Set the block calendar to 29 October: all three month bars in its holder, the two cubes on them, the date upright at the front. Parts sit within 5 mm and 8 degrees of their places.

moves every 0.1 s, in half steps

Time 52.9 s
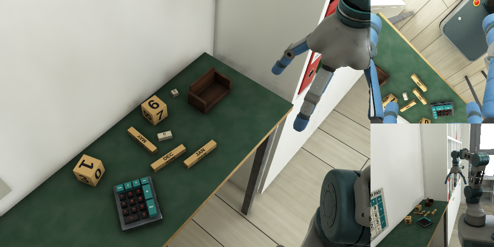C554 R561622360500600500440500420160t500407658i593500658m500593658r407500658e566566292

Rt500501500i499500500m500499500r501500500
R494502502500506500500t500512500i488500500m500488500r512500500e485502498
R484508503500514500500e457508494
R466514506500524500500t500511499i489500499m500489499r511500499e422514489
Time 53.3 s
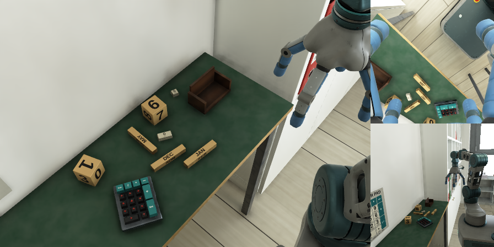C554 R559623361500600500434500425145t500418658i583500658m500583658r417500658e562566292

R452520508500534500500t500511499i490500499m500490499r510500499e399516488
R437526506499546498500t500512500i489500500m500489500r511500500e418510490
R418530505499558498500t500513500i488500500m500488500r512500500e443504496
R409536508501566498500t500513500i488500500m500488500r512500500
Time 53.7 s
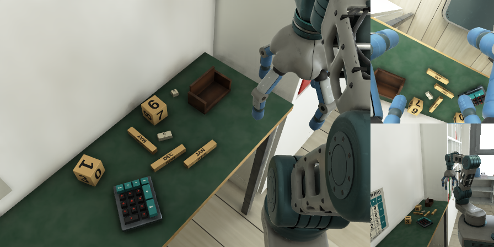C554 R545630363500600500411500454118t500433657i570500658m500570658r430500658e545568291

R400546514502568499500t500512500i488500500m500488500r512500500
R398548515500568500500t500512500i488500500m500488500r512500500
R399548512500568500500t500512500i488500500m500488500r512500500
R400548514500568500500t500512500i488500500m500488500r512500500
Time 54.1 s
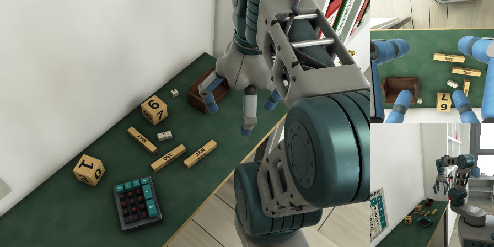C554 R524640366501600500400501503088t500449657i556500658m500556658r444500658e537567295

R398548515501566502500t500512500i488500500m500488500r512500500
R398546515502566501500t500512500i488500500m500488500r512500500
R400546514502568501500t500505500i488500500m500488500r512500500
R400548514501568502500t500505500i493500500m500493500r507500500
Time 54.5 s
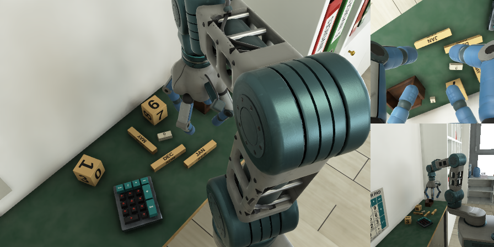C554 R503650369501600500414501551062t500460657i542500658m500542658r458500658e526564303

R400548514501568502500t500503500i494500500m500494500r506500500
R398548515502568501500t500503499i496500499m500496499r504500499
R398548515502568501500t500509498i486500496m500486496r514500496
R402548514501568502500t500503500i495500499m500495499r505500499
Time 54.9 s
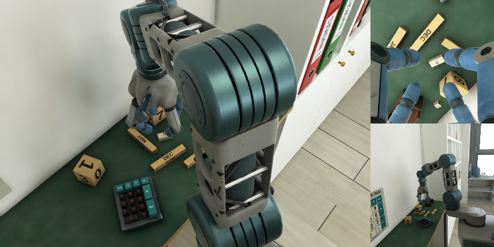C554 R481661372501600500450501586046t500467656i532500656m500532656r468500656e512565313

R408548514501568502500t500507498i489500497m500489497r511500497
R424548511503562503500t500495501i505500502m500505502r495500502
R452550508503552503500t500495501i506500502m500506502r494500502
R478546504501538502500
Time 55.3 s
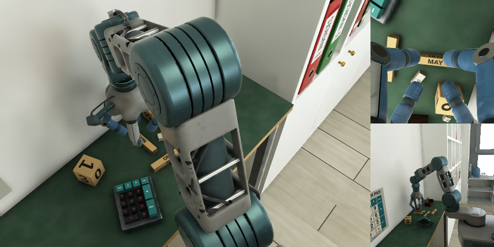C554 R468671374501600500490500599051t500464657i534500657m500534657r466500657e500569320

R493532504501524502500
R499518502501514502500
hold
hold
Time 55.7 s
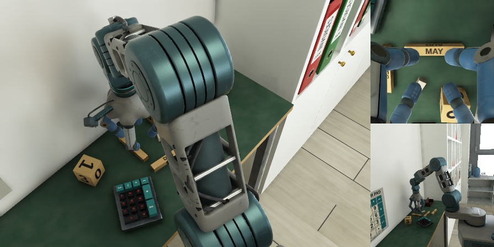C554 R468674375500600500499500600053t500464657i536500657m500536657r464500657e498570323

hold
hold
R506504492500496500500
R511508482500494500500
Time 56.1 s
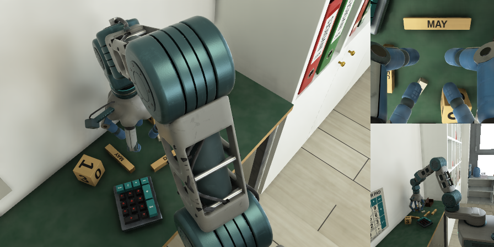C554 R468675373500600500497500600053t500463657i536500657m500536657r464500657e498570322

R515508479500494500500
R513508482500494500500
R512508484500494500500
R511506487500494500500
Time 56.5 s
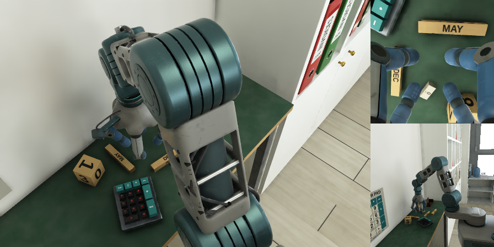C554 R471677370500600500493500600053t500463657i536500657m500536657r464500657e500569320

R505502490
hold
hold
hold
R491500496
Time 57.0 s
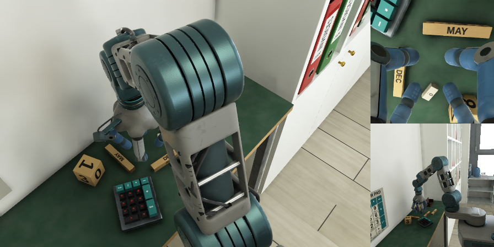C554 R471677369500600500492500600053t500463657i536500657m500536657r464500657e500568319

R477502492500504500500
R460504484
R450504479500504500500
R446502478500504500500
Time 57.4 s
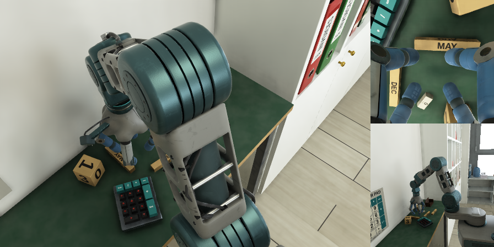C554 R464678366500600500494500600053t500463657i536500657m500536657r464500657e496569318

R448502480500504500500
R462502484500504500500
R478502490501504502500
R491500496
